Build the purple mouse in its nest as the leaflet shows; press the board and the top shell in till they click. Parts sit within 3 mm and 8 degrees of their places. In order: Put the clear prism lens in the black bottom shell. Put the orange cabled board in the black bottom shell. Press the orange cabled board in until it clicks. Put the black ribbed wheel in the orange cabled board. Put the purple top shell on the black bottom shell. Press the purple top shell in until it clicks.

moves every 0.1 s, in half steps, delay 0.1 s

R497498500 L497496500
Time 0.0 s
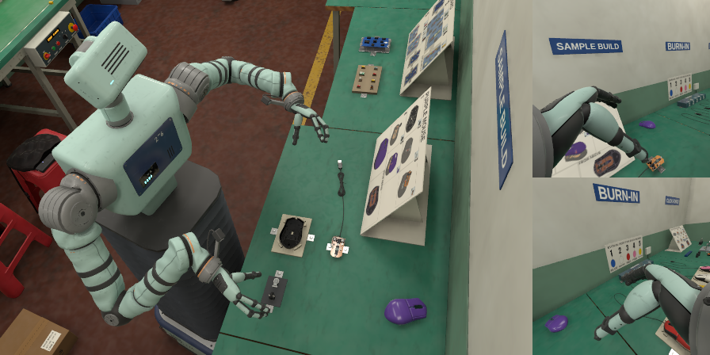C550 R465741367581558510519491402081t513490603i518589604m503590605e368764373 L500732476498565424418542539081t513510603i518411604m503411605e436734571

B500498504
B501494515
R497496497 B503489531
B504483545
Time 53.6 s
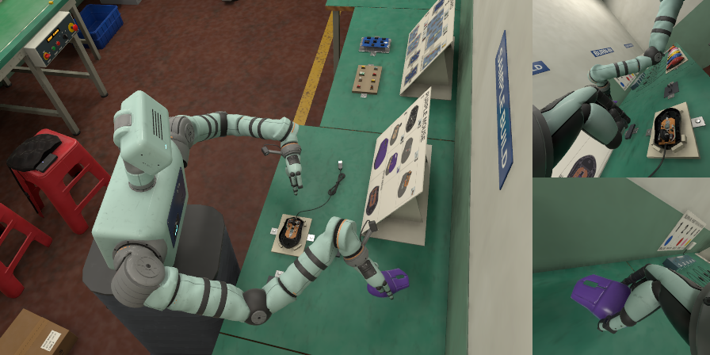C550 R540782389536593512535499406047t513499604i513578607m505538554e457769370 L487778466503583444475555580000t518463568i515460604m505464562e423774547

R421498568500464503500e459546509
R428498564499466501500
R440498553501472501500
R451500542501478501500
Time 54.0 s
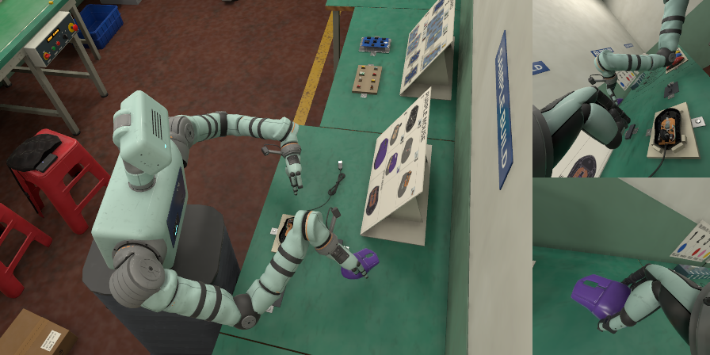C550 R524782403531593520558499418047t513499604i513578607m505538554e448780372 L487778466503583444475555580000t518463568i515460604m505464562e423774546

R463500533500482503500
R476498521500488503500
R490496507500496500500
hold
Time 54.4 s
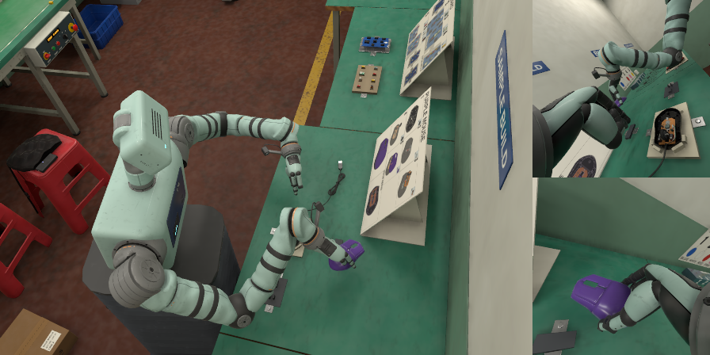C550 R517782409528593524566499425047t513499604i513578607m505538554e443784374 L487778466503583444475555580000t518463568i515460604m505464562e423774546

R499498499
hold
R497500500e503494492 L499498499
Re500488486 L499500499e499498493
R497498497e496478484 Le494492491
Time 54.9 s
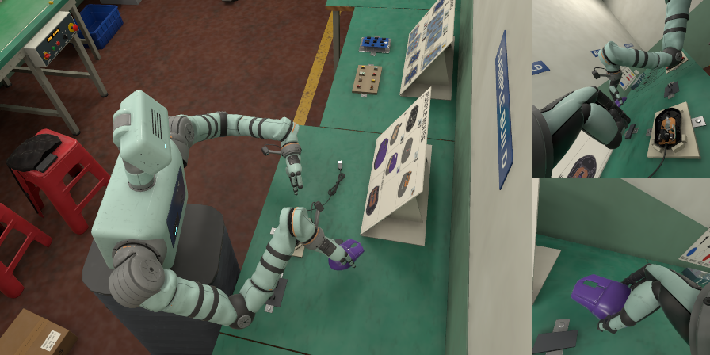C550 R517783409528593524566499425047t513499604i513578607m505538554e443784374 L488778466503583444475555580000t518463568i515460604m505464562e423774546

Re492470480 Le490486487
Re490462479 L496498499e489482483
Re489458480 Le489478483
Re489456480 Le489478483
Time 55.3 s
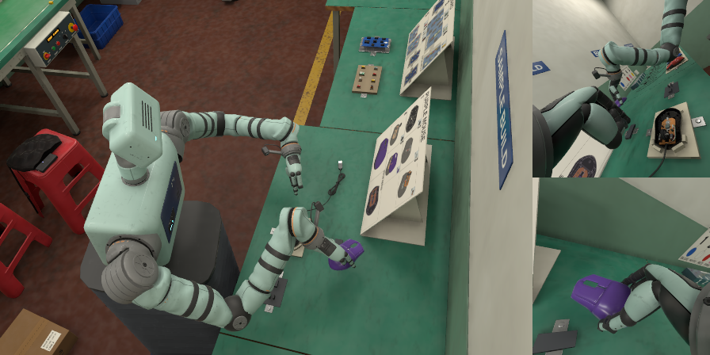C550 R517782409528593523566499425047t513499604i513578607m505538554e442778370 L487778466503583444475555580000t518463568i515460604m505464562e421771544

Re490458484 Le492478483
R499498499e492464489 L499498499e493480484
R499496499e494472491 L499496499e495484489
Re497480494 Le499490493
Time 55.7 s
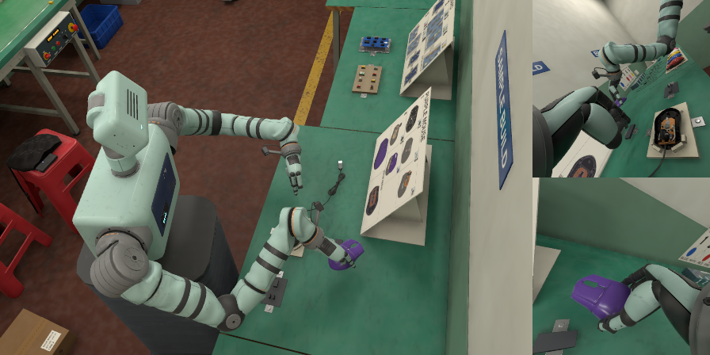C550 R517782409528593523566499425047t513499604i513578607m505538554e439769367 L487778466503583444475555580000t518463568i515460604m505464562e418766541

R497496497
hold
hold
hold
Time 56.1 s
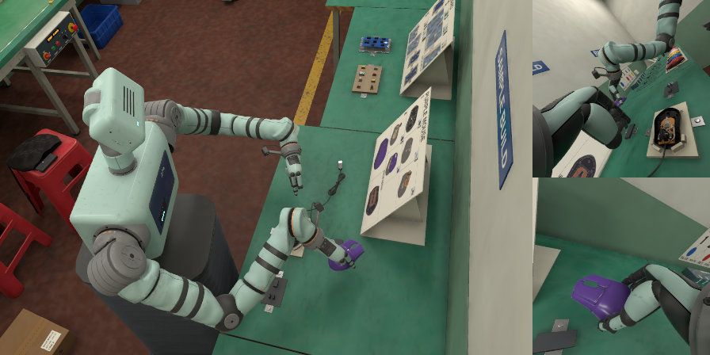C550 R517783409528593524566499425047t513499604i513578607m505538554e439767366 L488779466503583444475555580000t518463568i515460604m505464562e418765540

hold
R477498517500498500500
R456502537500492500500
R438508554501480499500
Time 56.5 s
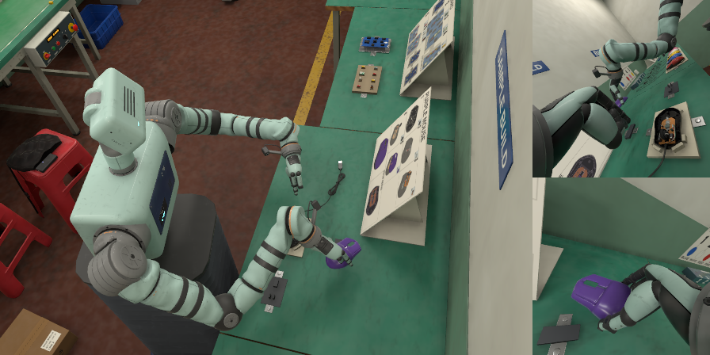C550 R514783412527593524567499426046t513499605i513578607m505538554e438768367 L488778466503583444475555580000t518463568i515460604m505464562e418765540

R428514564503468500500t501507501e475518494
R425516567501464501500e478514488
R424516568501462501500e480512491
R424518568501462501500e483512491
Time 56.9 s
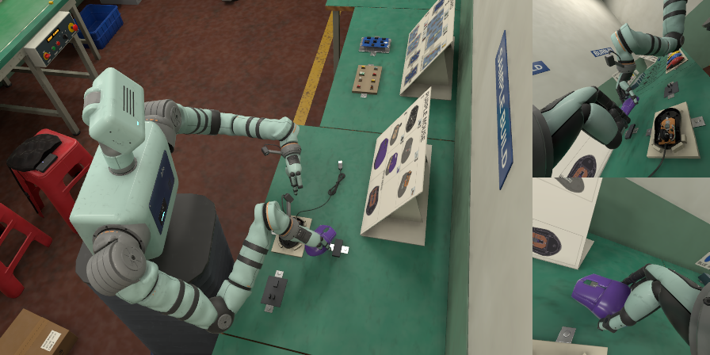C550 R499786426521593530582500443046t513499605i513578607m505538554e432772367 L487778466503583444475555580000t518463568i515460604m505464562e418765540

R427516565503462500500e487508493
R437516556503468500500e492504494
R450516543501474501500
R467516526501484501500
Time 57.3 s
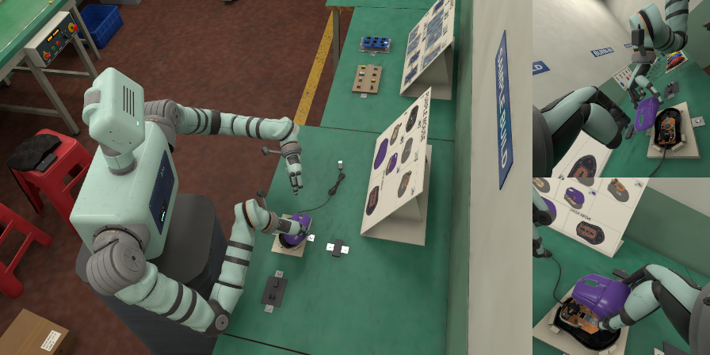C550 R484791439513593536594500466046t513499605i513578607m505538554e428774366 L488778466503583444475555580000t518463568i515460604m505464562e418765540

R483516514500492500500
R493510504500496500500
R497502500
hold
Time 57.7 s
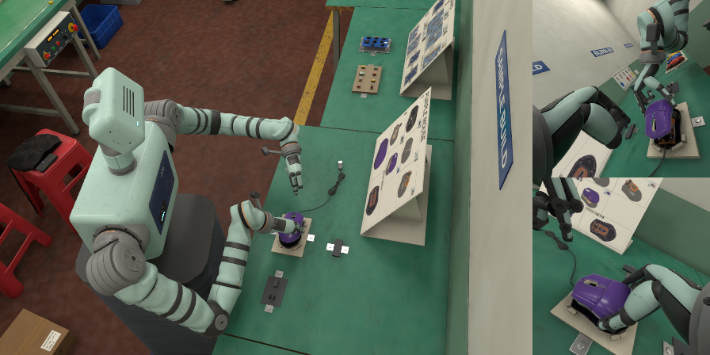C550 R480794442511593536596500472046t513499605i513578607m505538554e428775366 L488778466503583444475555580000t518463568i515460604m505464562e418765540

hold
R497506497
R497516497500498500500
R497518497
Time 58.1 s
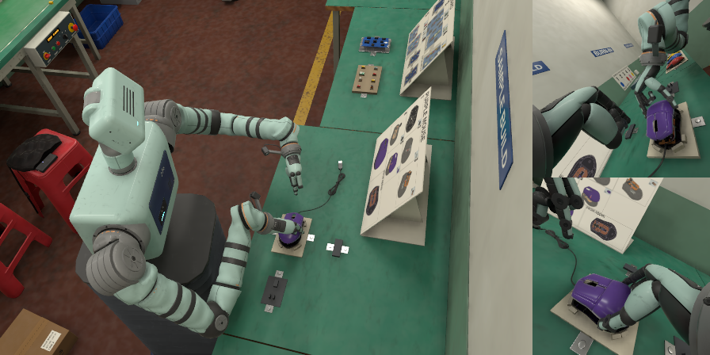C550 R480796442510593536596500472046t513499605i513578607m505538554e427775365 L488778466503583444475555580000t518463568i515460604m505464562e418765540

R497516497
R497512497
R497508497
hold
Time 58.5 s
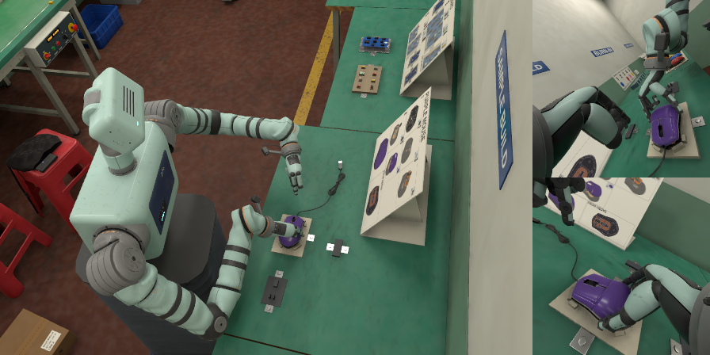C550 R480799442510593536596500473046t513499605i513578607m505538554e427775364 L488778466503583444475555580000t518463568i515460604m505464562e418765540

hold
hold
hold
hold
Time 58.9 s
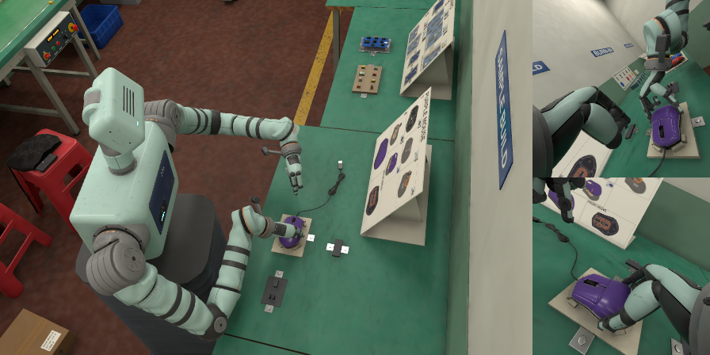C550 R480800442510593536596500473046t513499605i513578607m505538554e427775364 L488778466503583444475555580000t518463568i515460604m505464562e418765540

hold
hold
Rt500505500i500498500
Rt500502500i500499500
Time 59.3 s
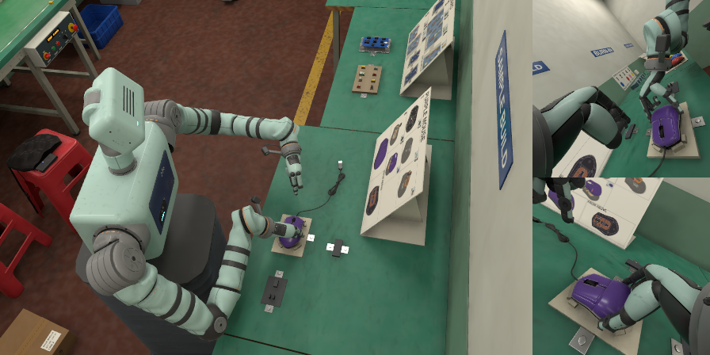C550 R480800442510593536596500473046t513499605i513578607m505538554e427775364 L488778466503583444475555580000t518463568i515460604m505464562e418765540

Rt500499500i500501500
Ri500502500
Rt500499500i500503499
Rt500498500i500503499
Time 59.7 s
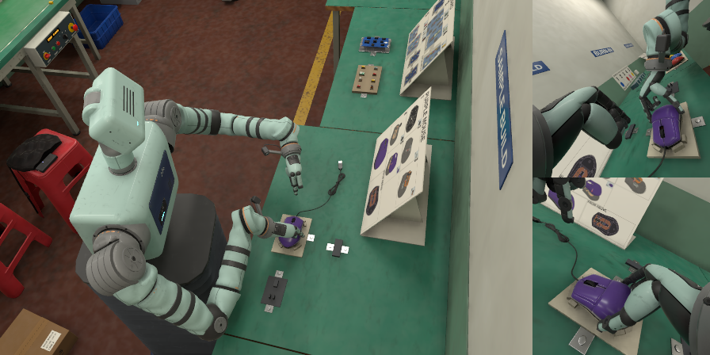C550 R480800442510593536596500473048t513497604i513579607m505538554e427775364 L488778466503583444475555580000t518463568i515460604m505464562e418765540

Rt500494499i500505499m500500501
Rt500493499i500509498m500499504
Ri500509497m500500505
Rm500500505
